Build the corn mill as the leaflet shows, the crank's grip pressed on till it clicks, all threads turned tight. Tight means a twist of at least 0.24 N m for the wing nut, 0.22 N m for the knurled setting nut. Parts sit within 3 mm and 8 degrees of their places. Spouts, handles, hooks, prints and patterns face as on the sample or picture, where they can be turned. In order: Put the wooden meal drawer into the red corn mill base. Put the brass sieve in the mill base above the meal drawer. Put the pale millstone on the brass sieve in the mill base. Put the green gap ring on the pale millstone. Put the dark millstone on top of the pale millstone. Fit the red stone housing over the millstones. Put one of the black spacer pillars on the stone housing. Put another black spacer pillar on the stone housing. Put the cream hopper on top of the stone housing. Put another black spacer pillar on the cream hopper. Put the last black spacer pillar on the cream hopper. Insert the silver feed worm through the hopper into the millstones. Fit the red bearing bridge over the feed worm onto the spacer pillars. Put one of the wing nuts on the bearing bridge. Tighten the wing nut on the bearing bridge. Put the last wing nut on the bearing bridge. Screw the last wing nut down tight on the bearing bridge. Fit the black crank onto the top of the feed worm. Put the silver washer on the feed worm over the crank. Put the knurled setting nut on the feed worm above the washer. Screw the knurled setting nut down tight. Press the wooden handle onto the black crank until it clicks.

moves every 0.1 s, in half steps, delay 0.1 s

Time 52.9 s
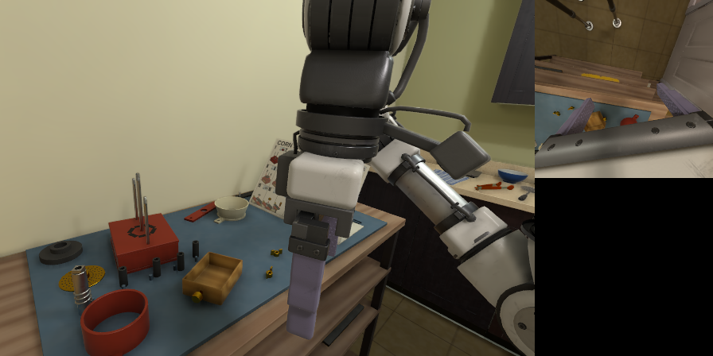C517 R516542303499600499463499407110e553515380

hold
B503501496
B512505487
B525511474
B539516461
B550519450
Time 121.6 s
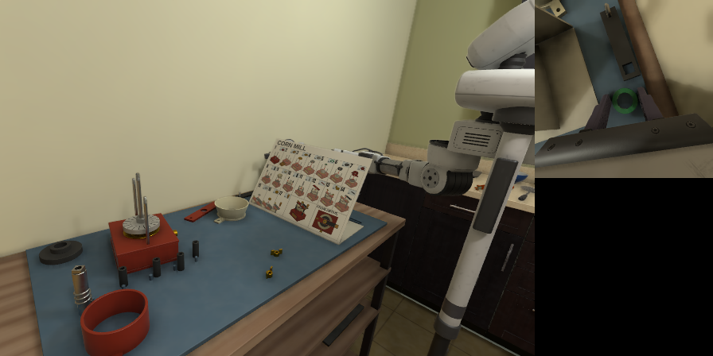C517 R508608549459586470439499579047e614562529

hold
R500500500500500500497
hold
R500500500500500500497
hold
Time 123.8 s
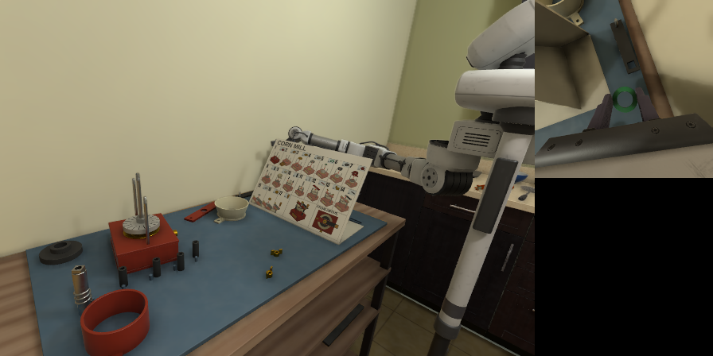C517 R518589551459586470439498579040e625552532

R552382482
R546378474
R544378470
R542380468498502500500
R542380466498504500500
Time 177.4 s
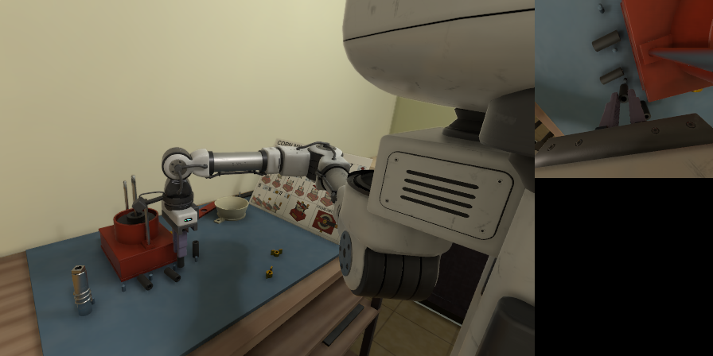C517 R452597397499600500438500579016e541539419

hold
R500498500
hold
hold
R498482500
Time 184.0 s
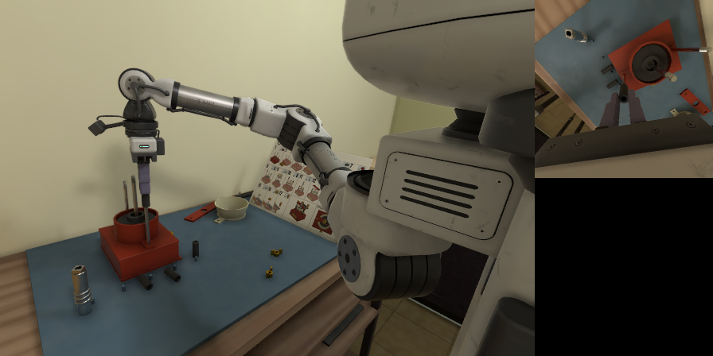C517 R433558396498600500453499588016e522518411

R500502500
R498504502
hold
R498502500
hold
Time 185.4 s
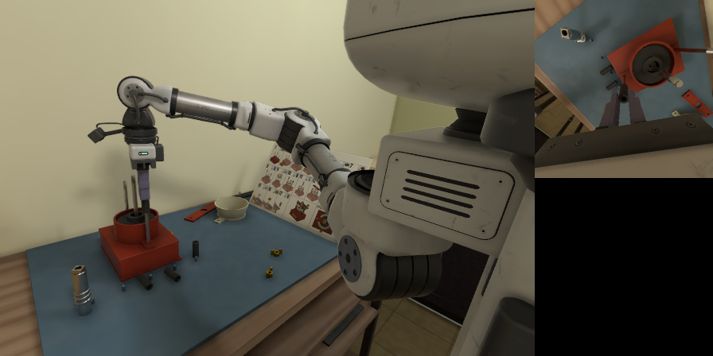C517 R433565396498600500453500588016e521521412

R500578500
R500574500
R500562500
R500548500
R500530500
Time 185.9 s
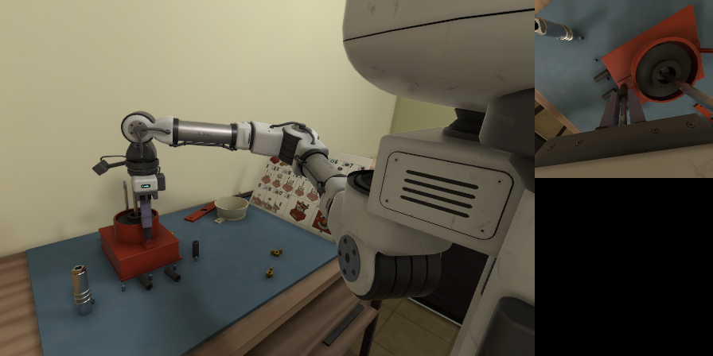C517 R433582396498600499453500588016e522529414

R500514500
R500504500500502500500
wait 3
R500500500500500500512
hold
hold
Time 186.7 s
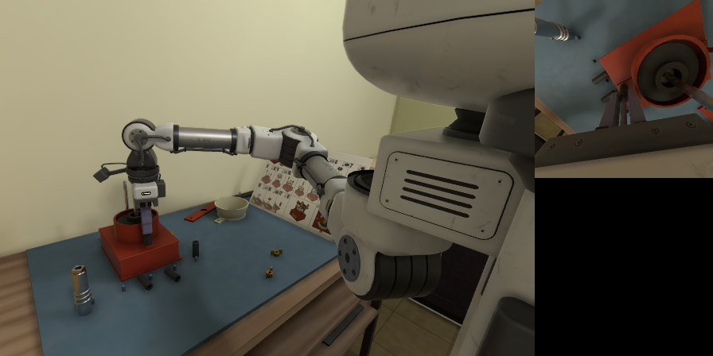C517 R433583396498600499454500589016e522530414

hold
hold
hold
R498490502
R498472502
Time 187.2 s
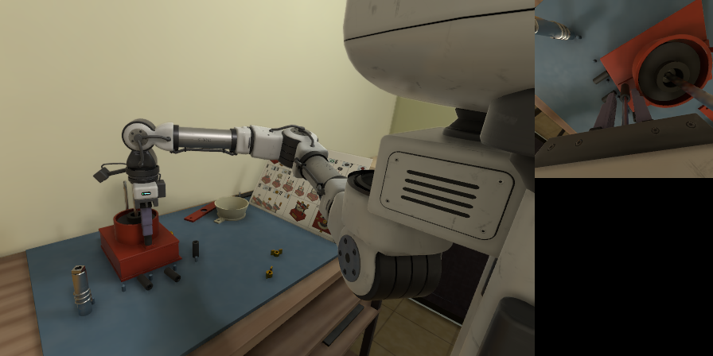C517 R433583396499600499454500589027e522530414

R504446500
R514424496
R538444484502504500500
R566500472502506500500
R582548468500508498500
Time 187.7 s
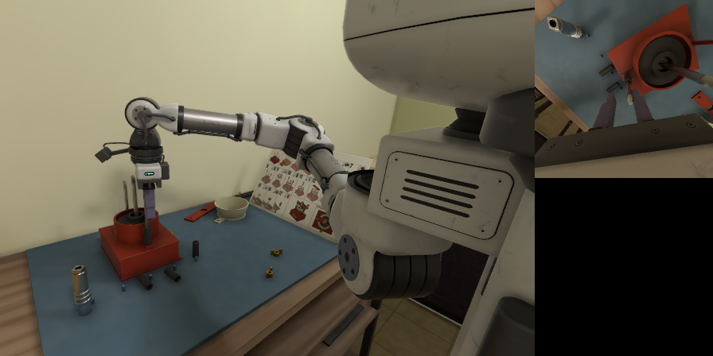C517 R438572395497600501457498590030e527524414

R588568458498508496500
R558558476
R534550484498504498500
R520532492
R510512496500502500500
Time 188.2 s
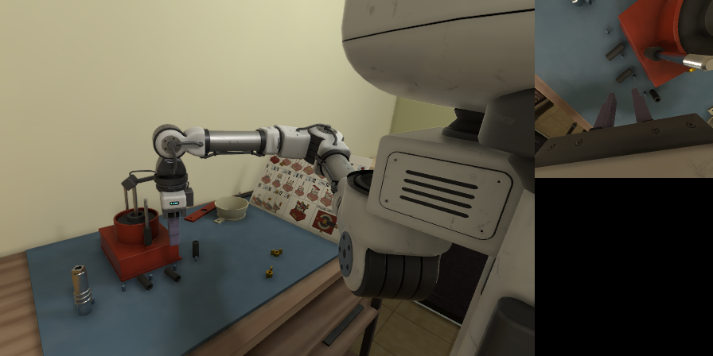C517 R452586388499600500461500592028e539529417

hold
hold
hold
hold
B503495500
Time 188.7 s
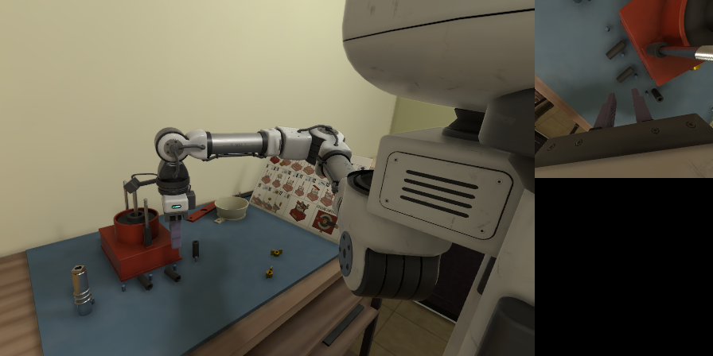C517 R453586388499600500461499592028e539529417

B509486500
B515475500
R502502504 B520467500
B521464500
B521466500
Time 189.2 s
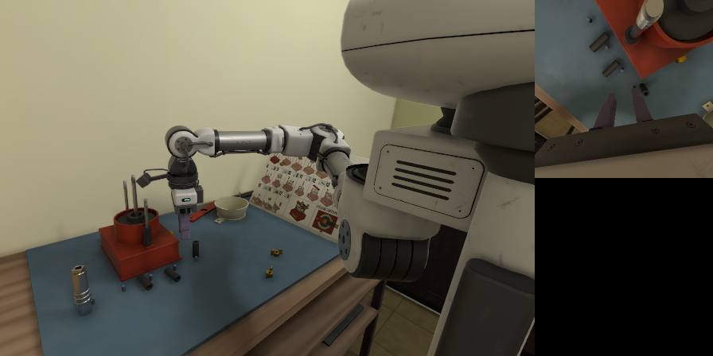C517 R456586402499600500461499592028e542529431

B517472500
B512480500
B506491500
hold
hold
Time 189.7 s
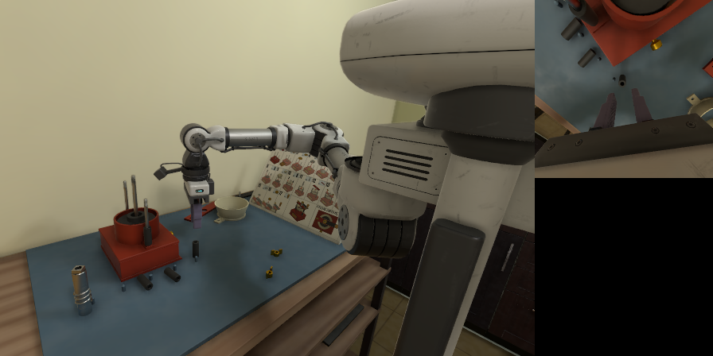C517 R459586412499600500461500592028e545529441

hold
hold
hold
hold
R500510500500500500504
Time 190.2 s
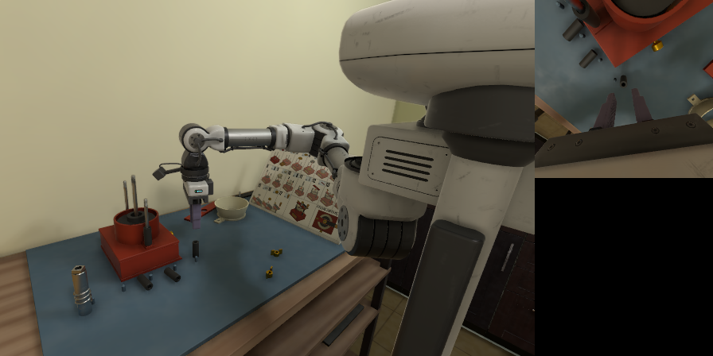C517 R458586412499600500461499592028e544529440

R500522500
R500526498
R500520498
R500512500
R500508500
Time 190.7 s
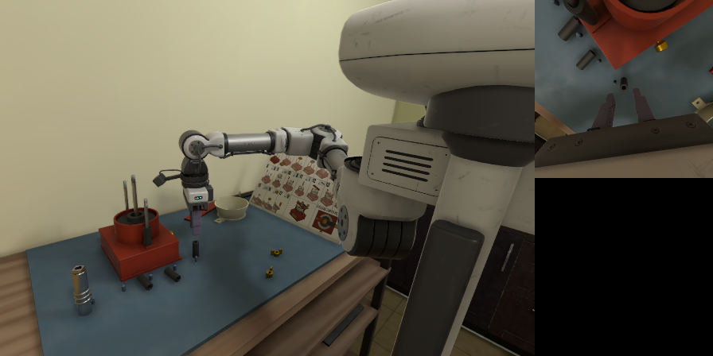C517 R458591412499600500461499592032e544531441

hold
R500500500
hold
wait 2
R500514500
R500530500
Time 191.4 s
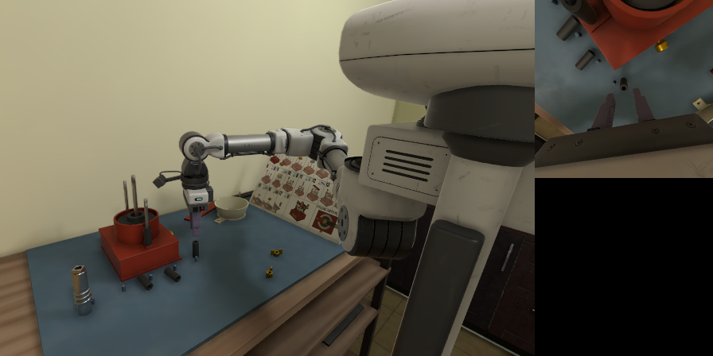C517 R458592412499600500461499592032e544531441

R500542500
R500544500
R502536500
R500522500
R500508500
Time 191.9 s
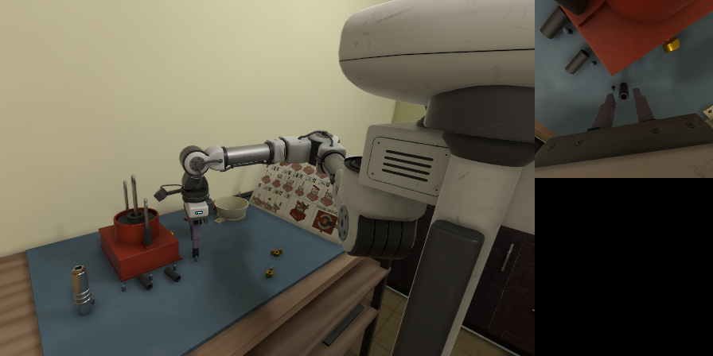C517 R459601412499600500461499592032e544535442

hold
hold
R500500500500500500468
hold
hold
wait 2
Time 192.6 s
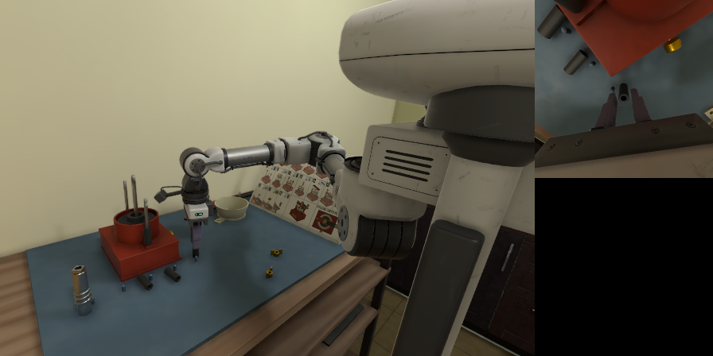C517 R458601412499600500461499592016e544536442

hold
R500494500
R500486500
R500476500
R500470500
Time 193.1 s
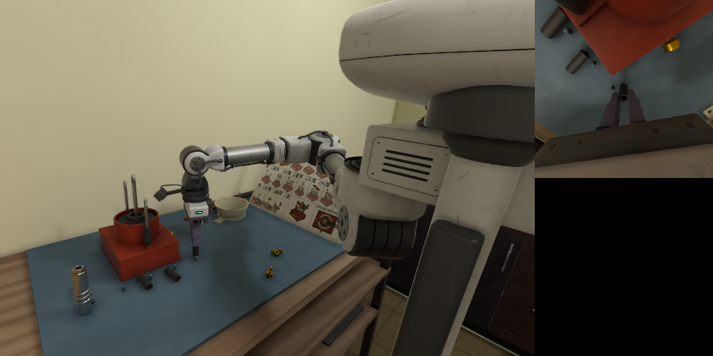C517 R458599412499600500461499592015e544534442

R500474500
R500484500
R500494500
hold
hold
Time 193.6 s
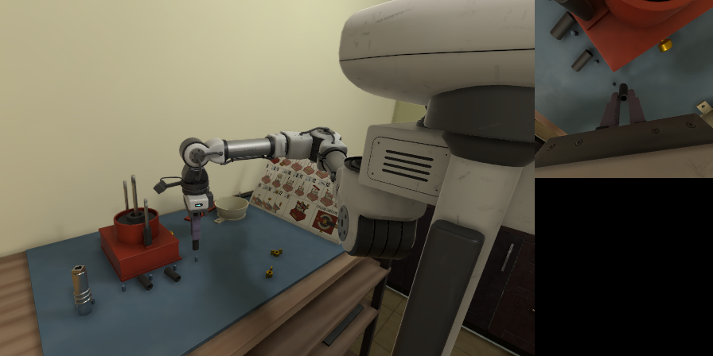C517 R458595412499600500461499592015e544532441

R492482502500502500500
R484460504500504500500
R472434508500508500500
R466418510500512500500
R456398512500518500500
R450384512502522500500
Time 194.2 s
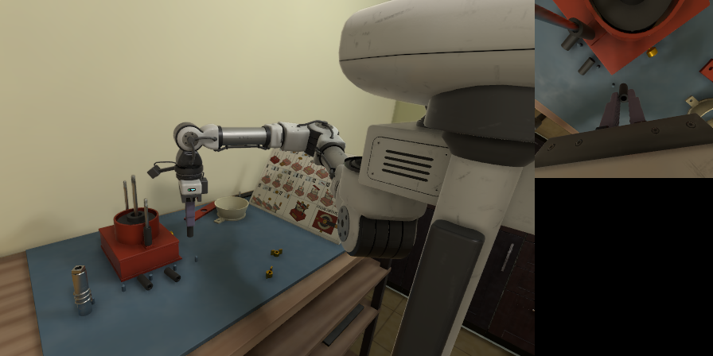C517 R453581413499600500467500594015e539524439

R444378514502524500500
R438382516502524500500
R422394520500526500500
R406412524500526500500
R388444530502524500500
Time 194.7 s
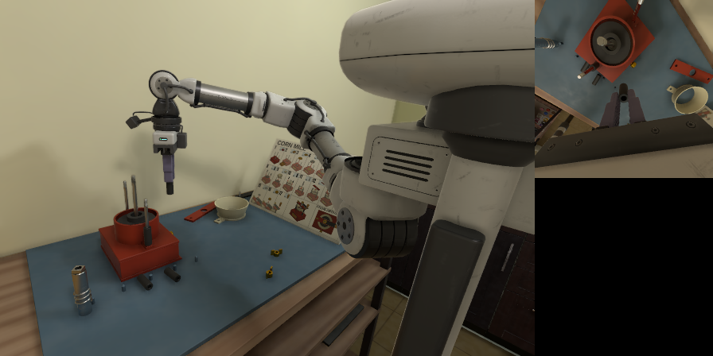C517 R436552417499600500488499599015e521511429

R380472532502520502500
R388498530502516502500
R408516526502512502500
R440528518502508500500
R466530510
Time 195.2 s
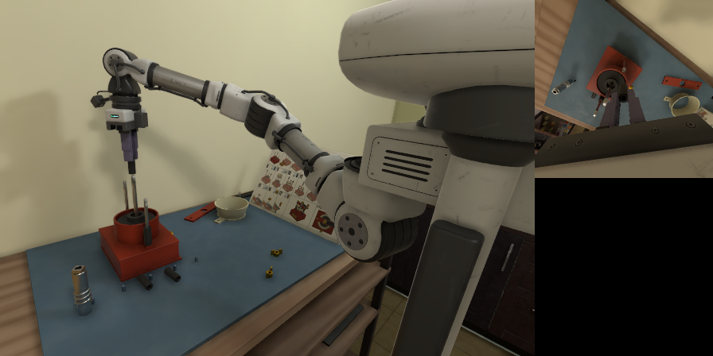C517 R410547424499600501503499600015e496514416

R486524506
hold
hold
R500502500
hold
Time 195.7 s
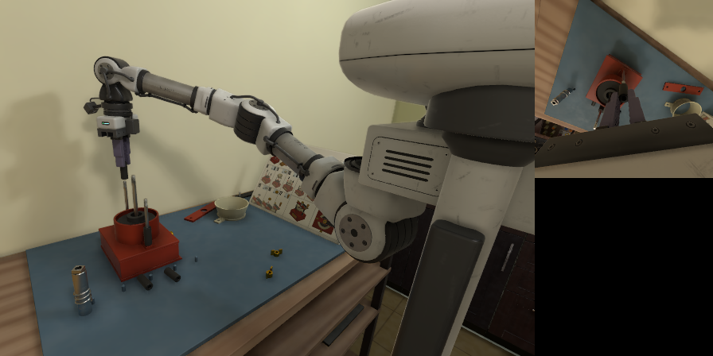C517 R407551424499600501504499600015e495516415

hold
hold
R500502500
R500506500
R500510500
R500512500
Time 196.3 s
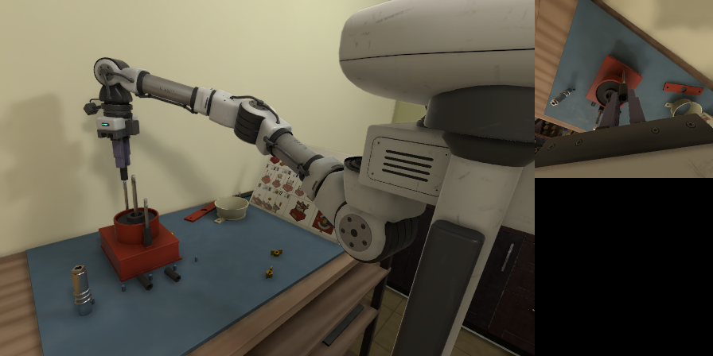C517 R407552424499600501504499600015e495516416

R500512500
R500512500
R500512500
R500512500
R500512500
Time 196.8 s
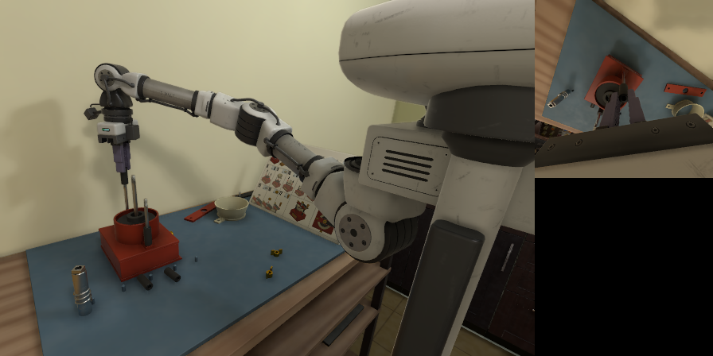C517 R407555424499600501504499600015e495518417

R500512500
R500512500
R500512500
R500508500
R500508500500500500500
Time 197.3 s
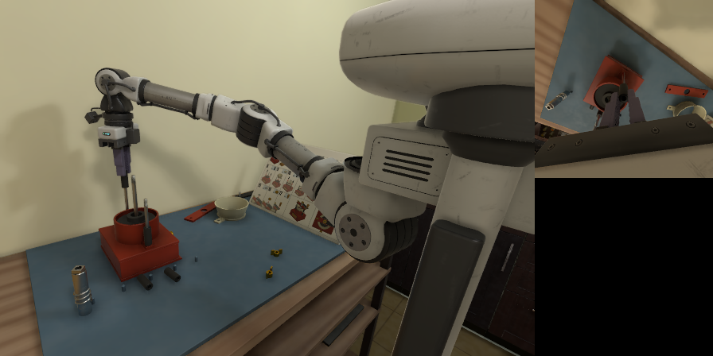C517 R407557424498600502504499600015e496518418

R500500500
hold
hold
hold
hold
hold
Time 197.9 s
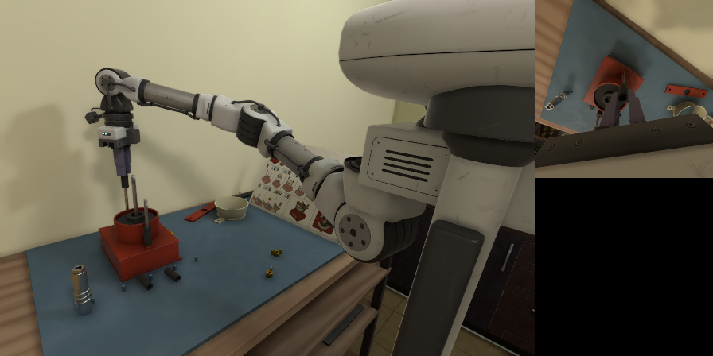C517 R407557425499600501504499600015e496518418

R498500500
R496502500502500502500
R496502500
R496502500
hold
hold
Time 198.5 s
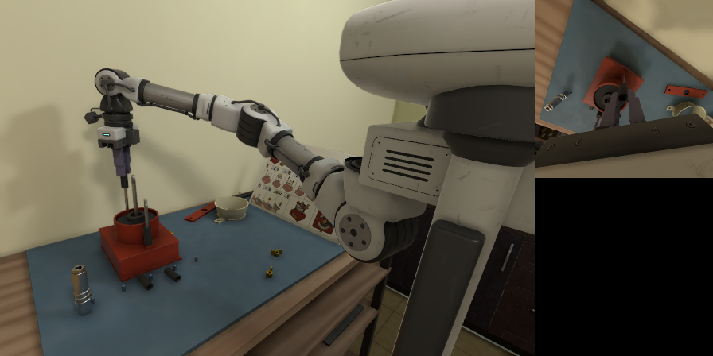C517 R407557425499600502504498600015e496518417

R498502500
R500504500
R500504500
R502504500
hold
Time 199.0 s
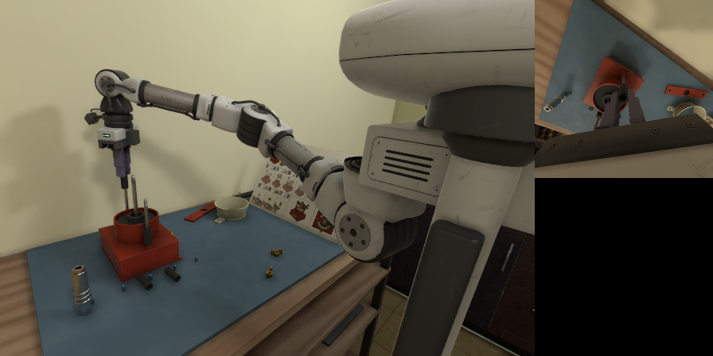C517 R407558424498600502504498600015e496518418

hold
hold
R500518500
R500538500
R500560500
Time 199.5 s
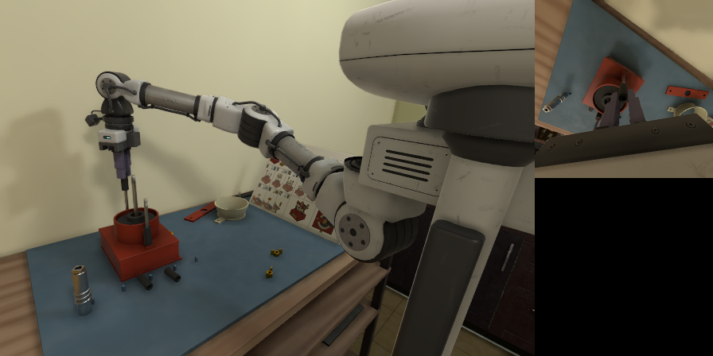C517 R407562424498600502504498600015e497520419

R500570500
R500576500
R500574500
R500562500
R500548500
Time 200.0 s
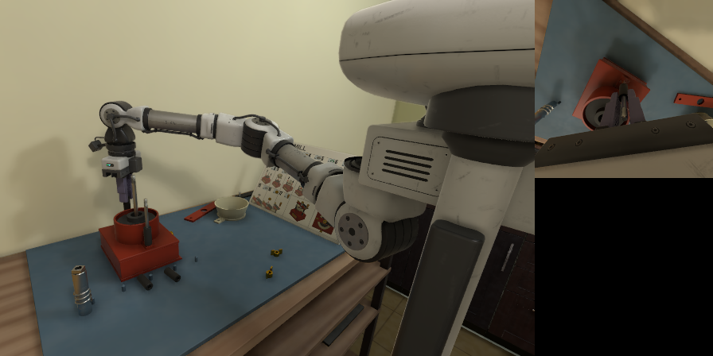C517 R407579425498600502504498600015e498528423

R500530500
R500514500
hold
R500500500
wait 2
R500500500500500498512
hold
